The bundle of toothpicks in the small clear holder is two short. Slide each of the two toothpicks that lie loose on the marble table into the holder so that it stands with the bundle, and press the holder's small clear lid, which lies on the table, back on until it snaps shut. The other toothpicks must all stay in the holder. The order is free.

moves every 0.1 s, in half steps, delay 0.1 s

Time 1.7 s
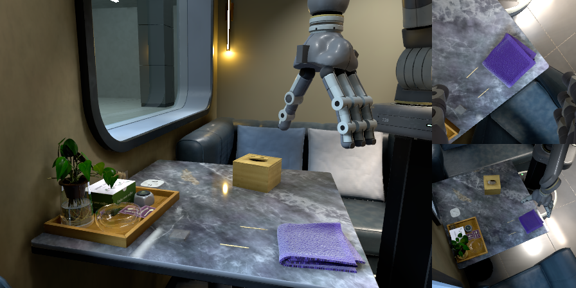C513 R550526402500600500552500415152t500408676i530590678m500590678r470590678e615405455

hold
Ri500503499r500503499
Ri500513494r500513494
Ri500520490r500520490
Ri500528483r500528483
Ri500521485r500521485
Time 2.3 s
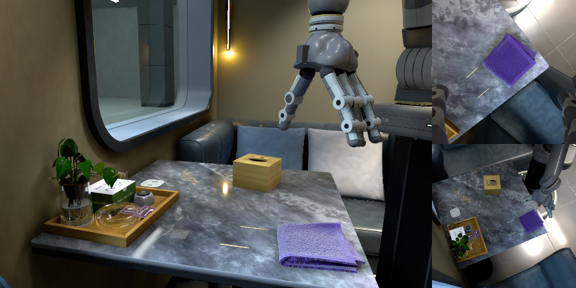C513 R550526402500600500552500415152t500408676i530611668m500590678r470611668e615405455

Ri500511491r500511491
Ri500505496r500505496
hold
Rt500501500i500507494m500499500r500507494
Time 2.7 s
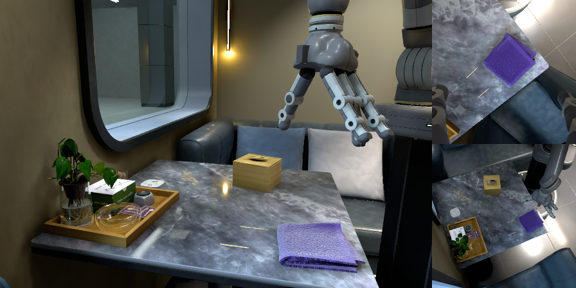C513 R550526402500600500552500415152t500407676i530620661m500590678r470620661e615405455

R498502502500508500500t500509500m500491500
R494506504500520500500t500512500m500488500
R490514506500538500500t500511499m500489499
R484520510500558500500t500509499m500490499
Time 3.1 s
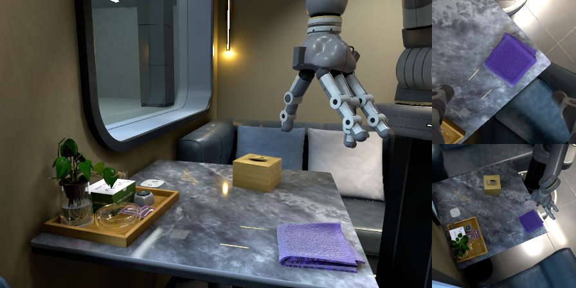C513 R549528403500600500538500408136t500419676i530625657m500578678r470625657e614405454

R480524515500572500500t500507500m500489500
R478524515500580500500t500507500m500488500
R480526515500582500500t500507500m500488500
R478526515500582500500t500507500m500488500
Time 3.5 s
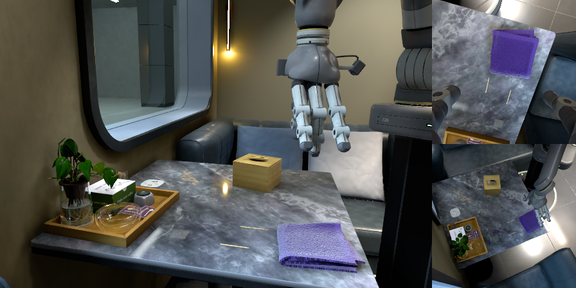C513 R545533406500600500480500402114t500427676i530625657m500564678r470625657e611407451

R479526517500580502500t500508500m500488500
R479526517500580502500t500508499m500488500
R478526515500582500500t500509500m500488498
R478528515500582500500t500509500m500488492
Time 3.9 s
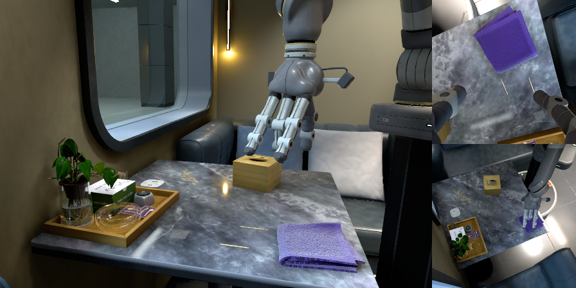C513 R540539409500600500426501432091t500436676i530625657m500549678r470625657e608410447

R478528515500580502500t500510500m500488487
R480526515500580502500t500510500m500488485
R478524515500582500500t500510500m500489490
R479526517500582500500t500510497m500490495
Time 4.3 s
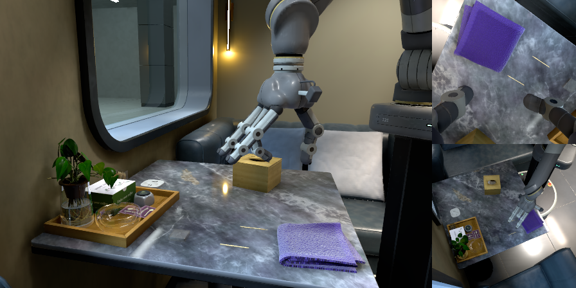C513 R535545412500600500401501489063t500446676i530625657m500533662r470625657e605413442

R478528515500580502500t500512490m500491498
R478530515500580502500t500512486m500487500
R478536515500580500500t500512485m500495500
R478544515500582500500t500510490m500495500
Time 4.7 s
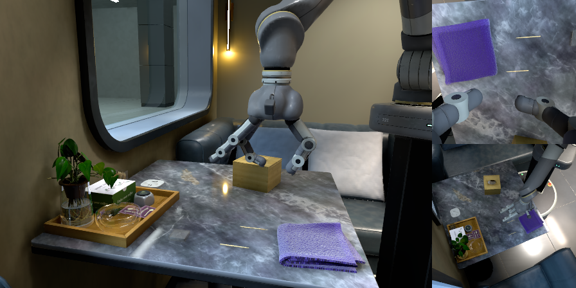C513 R530552415501600500413500549036t500462663i530625657m500521661r470625657e601418436

R478548515500582502500t500508495m500497500
R479548517500580502500t500506499
R479550517500580502500t500505500
R478550515500582502500t500506501
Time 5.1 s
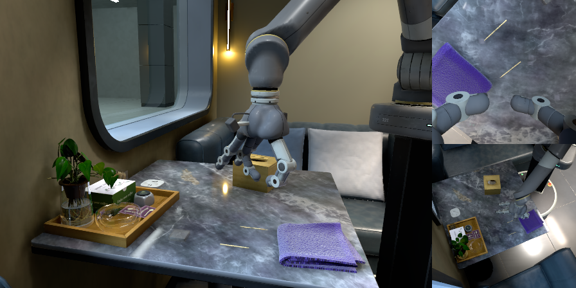C513 R525563419501600500458500591025t500470658i530625657m500518661r470625657e596426428

R480548515500580502500t500506500
R480546515500576502500t500506500
R482538511500560502500t500505500
R488526508500542500500t500505500
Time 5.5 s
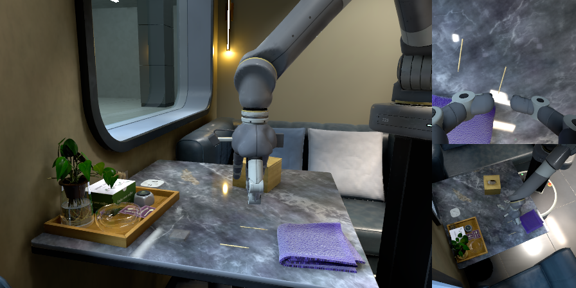C513 R521573421500600500512500599018t500477658i530625657m500518660r470625657e592435421

R496514506500524500500t500501499i500499500m500496498r500499500
Rt500503498i500496503m500492496r500496503
R500500500t500501499i500500499m500497499r500500499
Rt500501500i500502498m500503501r500502498
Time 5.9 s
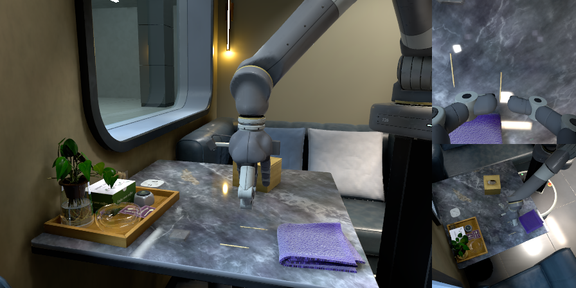C513 R520575422500600500523500597010t500480657i530622659m500513658r470622659e592437419

Ri500503498r500503498
R500508500
R498522498
R498538498
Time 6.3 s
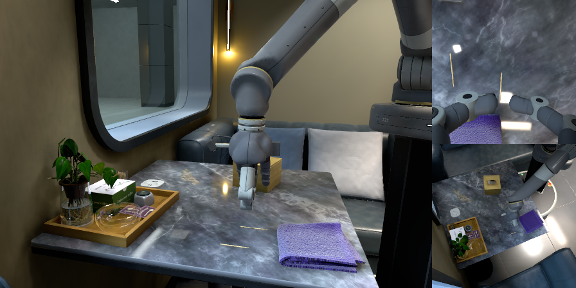C513 R520577422500600500523500597014t500480658i530625656m500517660r470625656e591439419

R498554498
R498554498
R498542498498502502500
R500526498
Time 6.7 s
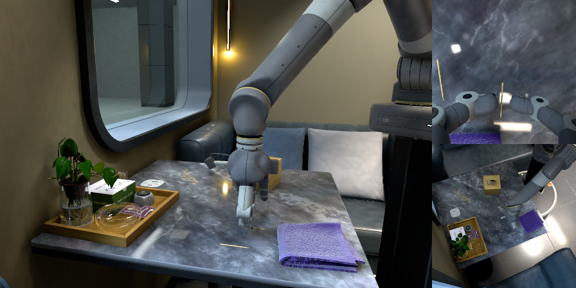C513 R520588421500600500523500597014t500480658i530625657m500517660r470625657e586445418

R500514500500500500500
R500508500
hold
hold
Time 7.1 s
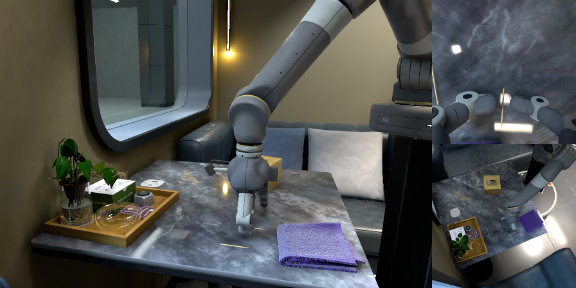C513 R520590421500600500523500597014t500480657i530625657m500518660r470625657e585447417

Rt500506501m500496501
hold
Rm500495500
Rt500504500m500495500
Rt500504500m500495500
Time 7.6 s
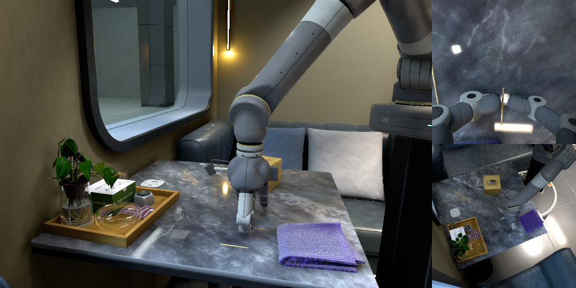C513 R520589421500600500523500597005t500485658i530625657m500513660r470625657e585447417

R500502502m500495500
Rt500504500m500496500
Rt500500499m500499500
R500502500t500502498i500498501m500495497r500498501
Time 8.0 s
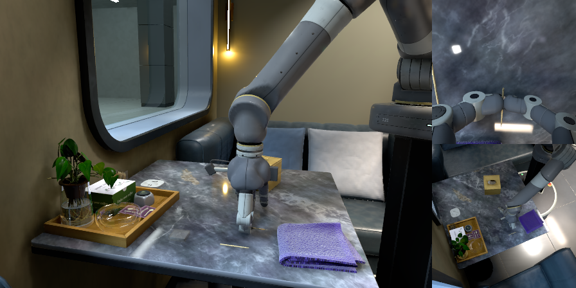C513 R520589421500600500523500597000t500488658i530625657m500509660r470625657e585446417

Rt500504497i500494505m500492495r500494505
R500500500t500506497i500493506m500490495r500493506
R500490500i500492506r500492506
R500482500i500492506r500492506
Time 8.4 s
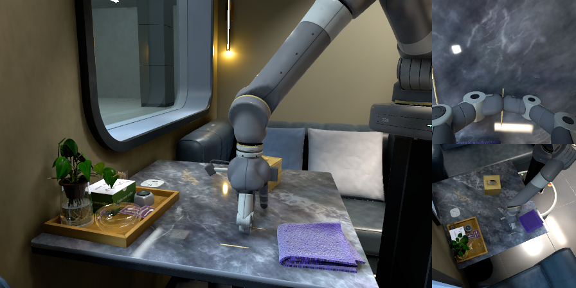C513 R520589422500600500523500597000t500489657i530620661m500507659r470620661e585446417

R500478500i500492506r500492506
R500474500i500492505m500492495r500492505
R500468500i500492505r500492505
R500462500i500492505r500492505
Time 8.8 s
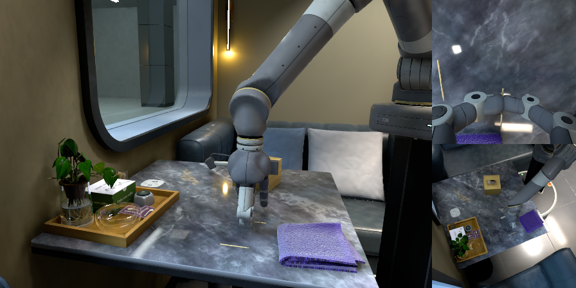C513 R520584421500600500523500597000t500490657i530609669m500506659r470609669e588442418

R500456500i500492505r500492505
R500458500i500492505r500492504
R500476500
R500492500
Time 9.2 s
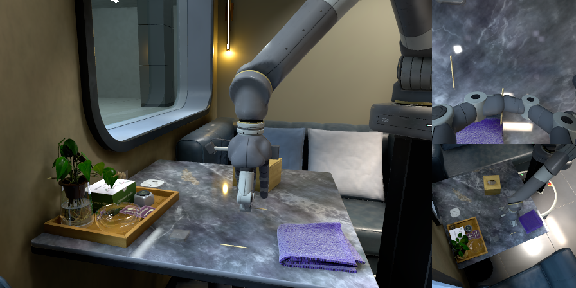C513 R520575421500600500523500597000t500490657i530600675m500506659r470599674e591438419

Ri500499500m500491495r500496502
hold
R498498502500500502500
R488486508502500510500t500505497i500498500
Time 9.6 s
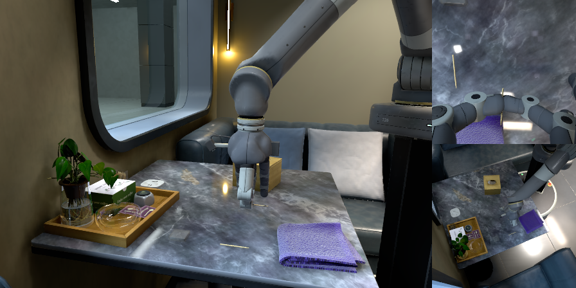C513 R520575421500600500523500597000t500489657i530598675m500506660r470595676e591438419

R476470515505502520500
R461446525509502536500i500497501
R447428538511500548500
R439418542512500554500
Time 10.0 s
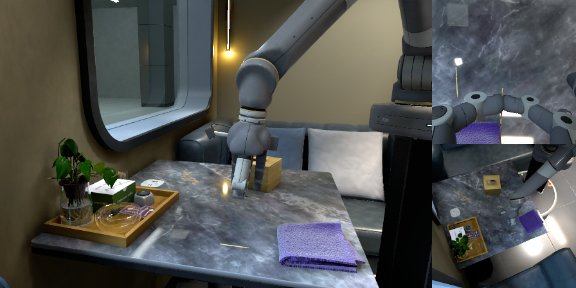C513 R512566426480598504524500597000t500489657i530595676m500506660r470594677e600430419

R433422546514502556500
R424438550514502556500
R416456553512502552500
R408476563509502548500
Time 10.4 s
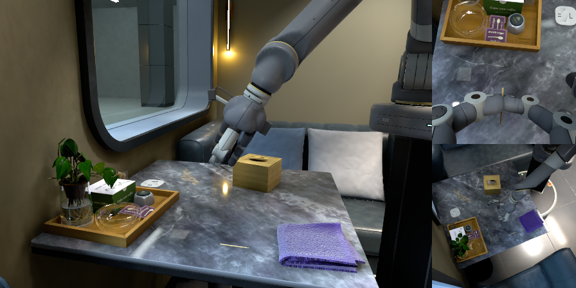C513 R496551436444582512524502597000t500489657i530594676m500506660r470594677e605426420

R402490567509502546500
R398496567509500544500
R398498563507500544500
R398500565505500544500e417562529
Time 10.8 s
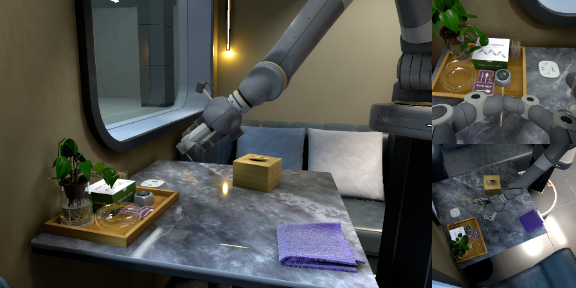C513 R477548448423562517524503597000t500489657i530594676m500506660r470594677e592429428

R398500563505498542500e419576521
R402504559507498538500
R406508553505500532500
R413516539503500524500
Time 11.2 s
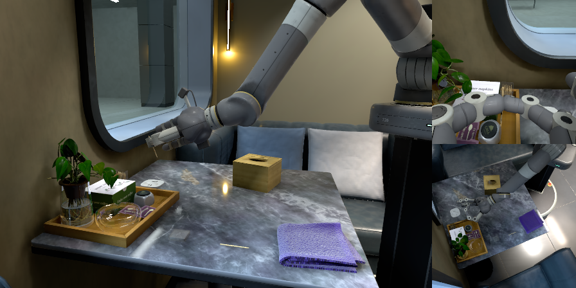C513 R451547463408533519522506597000t500489657i530594676m500506660r470594677e572449434

R421520526502500516500
R429524520502500510500
R436522516500500506500
R452518511500500504500
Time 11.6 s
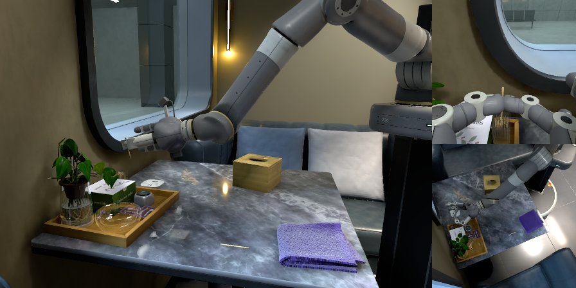C513 R434551469405522520522506597000t500489657i530594676m500506660r470594677e563463437

R470512507
R486506504500498502500
hold
R500502500500500500500
